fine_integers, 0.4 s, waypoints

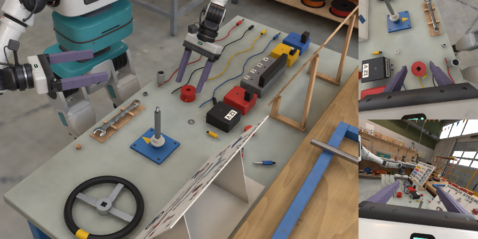R 434 -283 319, 37 93 -7, 92 -36 12, 128. L 449 87 61, 4 -47 -88, -100 -8 0, 78. Base. Camera 1226 -820 997, -49 54 -68, 72 69 3
43361,-28323,31911,-15042,-11577,-15249,12800,44885,8667,6122,20291,-18750,5063,7761,0,0,0

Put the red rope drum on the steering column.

43366,-28324,31908,-15042,-11577,-15248,12800,44862,8661,3699,19847,-19235,4933,7161,1,0,0
